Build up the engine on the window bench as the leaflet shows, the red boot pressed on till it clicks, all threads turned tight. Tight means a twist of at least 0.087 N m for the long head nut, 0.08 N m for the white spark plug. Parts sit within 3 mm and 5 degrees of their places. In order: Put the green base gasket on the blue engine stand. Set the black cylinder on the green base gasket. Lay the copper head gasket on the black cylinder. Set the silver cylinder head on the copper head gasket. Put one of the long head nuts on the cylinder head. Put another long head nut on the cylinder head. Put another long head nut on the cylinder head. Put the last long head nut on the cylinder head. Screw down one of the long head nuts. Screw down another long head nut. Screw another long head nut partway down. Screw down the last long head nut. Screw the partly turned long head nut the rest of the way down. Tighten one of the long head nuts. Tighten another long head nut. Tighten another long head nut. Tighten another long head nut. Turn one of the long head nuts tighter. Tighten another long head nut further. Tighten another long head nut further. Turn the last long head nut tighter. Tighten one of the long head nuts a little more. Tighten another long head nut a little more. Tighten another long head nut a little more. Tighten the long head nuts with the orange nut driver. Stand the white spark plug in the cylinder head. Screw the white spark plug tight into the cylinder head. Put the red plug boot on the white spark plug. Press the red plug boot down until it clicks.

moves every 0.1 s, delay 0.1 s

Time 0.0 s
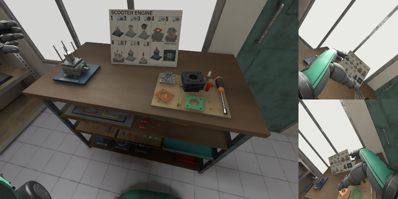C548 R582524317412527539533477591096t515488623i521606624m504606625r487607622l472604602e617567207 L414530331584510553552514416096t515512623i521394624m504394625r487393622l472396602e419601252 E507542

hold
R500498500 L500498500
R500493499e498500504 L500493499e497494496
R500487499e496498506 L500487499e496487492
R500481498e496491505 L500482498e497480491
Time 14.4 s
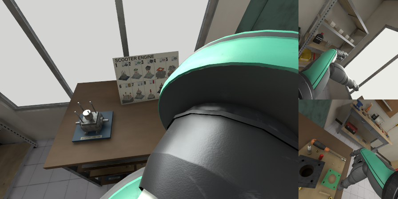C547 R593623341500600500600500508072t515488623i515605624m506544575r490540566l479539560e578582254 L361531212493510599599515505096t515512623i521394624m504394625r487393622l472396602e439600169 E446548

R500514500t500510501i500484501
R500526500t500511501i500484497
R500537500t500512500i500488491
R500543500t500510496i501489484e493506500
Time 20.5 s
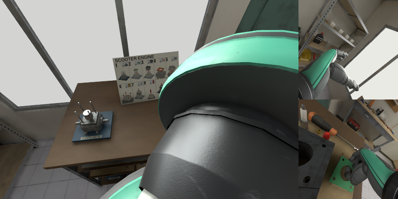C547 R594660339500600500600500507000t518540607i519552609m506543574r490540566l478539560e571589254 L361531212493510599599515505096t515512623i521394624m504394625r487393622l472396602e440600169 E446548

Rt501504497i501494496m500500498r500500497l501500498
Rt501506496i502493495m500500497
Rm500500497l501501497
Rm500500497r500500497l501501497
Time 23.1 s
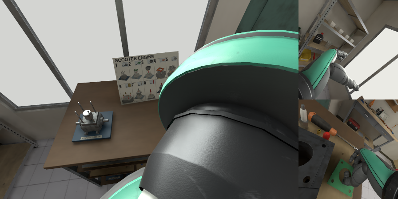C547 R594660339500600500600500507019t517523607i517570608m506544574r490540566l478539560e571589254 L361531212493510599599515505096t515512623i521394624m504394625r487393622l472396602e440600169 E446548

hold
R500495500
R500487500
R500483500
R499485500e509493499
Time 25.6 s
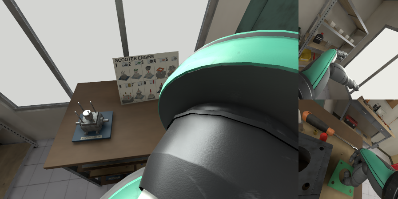C547 R594660339500600500600500500019t517523607i517570608m506544575r490540566l478539560e571589255 L361531212493510599599515505096t515512623i521394624m504394625r487393622l472396602e440600169 E446548

R500499500
hold
R500500500
hold
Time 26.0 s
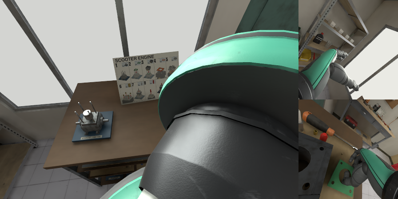C547 R595660339500600500600500500019t517523607i517571608m506544575r490540566l478539560e571589256 L361531212493510599599515505096t515512623i521394624m504394625r487393622l472396602e440600169 E446548

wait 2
Rt500503500i500497500
Rt501505500i501495500
Ri501495500
R500499500i501495500
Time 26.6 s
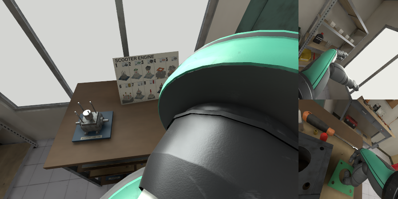C547 R594660339500600500600500500016t517525607i517569608m506544575r490540566l478539560e571589256 L361531212493510599599515505096t515512623i521394624m504394625r487393622l472396602e440600169 E446548

Rt500502500i500495500
Ri500495500
Rt500502500i500495500
Rt500503500i501495500
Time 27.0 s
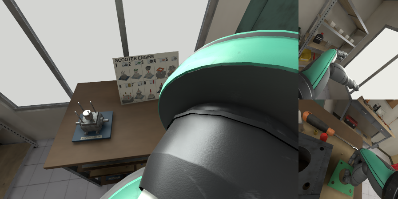C547 R594660339500600500600500500009t517529607i518562608m506544575r490540566l478539560e571589255 L361531212493510599599515505096t515512623i521394624m504394625r487393622l472396602e440600169 E446548

Rt500504500i501495500
R500499500i500497500
Rt500501498i500498498m500500499l501500499
Rt501503497i501496497m500500497r500500498l501500497
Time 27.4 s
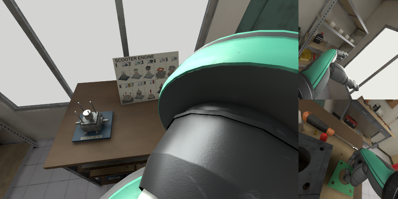C547 R594660339500600500600500500005t517531607i518559609m506544575r490540566l478539560e571589255 L361531212493510599599515505096t515512623i521394624m504394625r487393622l472396602e440600169 E446548

Rt501505497i501494496r500500497
Rt500502499i500497499m500500497
R500500500m500500497r500500497l500500498
R500499500m500500497r500500497l500500498
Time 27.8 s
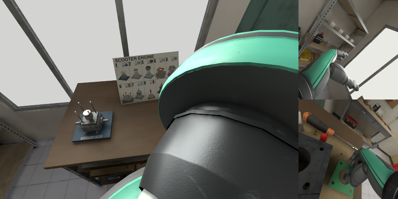C547 R594660339500600500600500500003t518533606i518558608m506544572r490540563l479539557e571589255 L361532212493510599599515505096t515512623i521394624m504394625r487393622l472396602e440600169 E446548

Rm500500497
hold
Rr499501499l500501499
hold
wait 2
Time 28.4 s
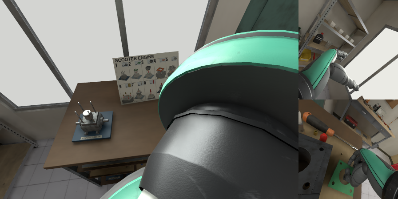C547 R594659339500600500600500500003t517533606i518558608m507544568r490541560l478540554e571589255 L361531212493510599599515505096t515512623i521394624m504394625r487393622l472396602e440600169 E446548

R500497500
R500493500
R500491500
R500491500
R500490500
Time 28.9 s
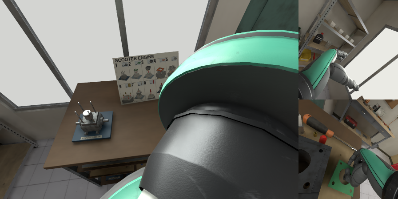C547 R594657339500600500600500500003t517533606i518558608m507544568r490541560l478540554e571589255 L361531212493510599599515505096t515512623i521394624m504394625r487393622l472396602e440600169 E446548

R500489500
R500488500
R500489500
R500490500
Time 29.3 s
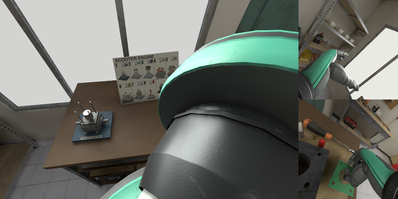C547 R594652339500600500600500500003t517533606i518558608m507544568r490541560l478540554e572588254 L361531212493510599599515505096t515512623i521394624m504394625r487393622l472396602e440600169 E446548

R500492500
hold
hold
hold
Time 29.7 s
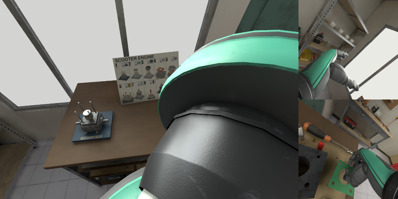C547 R594649339500600500600500500003t517533606i518558608m507544568r490541560l478540554e572587254 L361531212493510599599515505096t515512623i521394624m504394625r487393622l472396602e440600169 E446548

R489496498500497500500e502496496
R476493497500493500500e508490494
R463491494500490499500e510487492
R455489493500488499500e513485494
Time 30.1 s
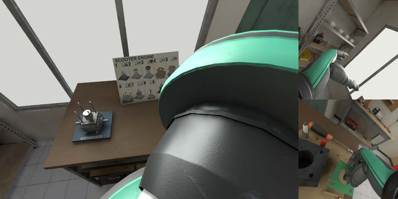C547 R589648338500600500600500505003t517533606i518558608m507544568r490541560l478540554e574585252 L361531212493510599599515505096t515512623i521394624m504394625r487393622l472396602e439600169 E446548

R450488492500487500500e514485497
R448487491500486500500e508491499
R446487492500486501500e502498501
R446487493500486501500e500503505
